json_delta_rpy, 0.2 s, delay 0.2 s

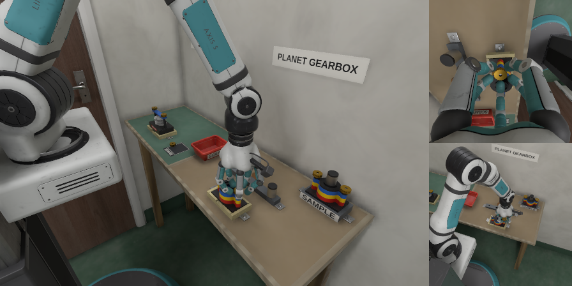R 430 -183 85, 0 0 -100, -55 84 0, 31, tips 0 -24 146, 23 -7 146, 14 19 146, -14 19 146, -22 -7 147. Base. Camera 106 -549 511, 49 72 -50, 82 -57 -2

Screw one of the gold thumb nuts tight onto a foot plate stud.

{"arm": {"position": {"x": 0.1, "y": 0.0, "z": -1.9}, "rotation": {"roll": 0.0, "pitch": 0.0, "yaw": 1.2}, "grip": 0.15, "thumb": {"thumb_x": 0.0, "thumb_y": 2.0, "thumb_z": 0.0}, "index": {"index_x": -2.0, "index_y": 0.5, "index_z": 0.0}, "middle": {"middle_x": -1.0, "middle_y": -1.5, "middle_z": 0.0}, "ring": {"ring_x": 1.0, "ring_y": -1.5, "ring_z": 0.0}, "little": {"little_x": 1.5, "little_y": 0.5, "little_z": 0.0}}}
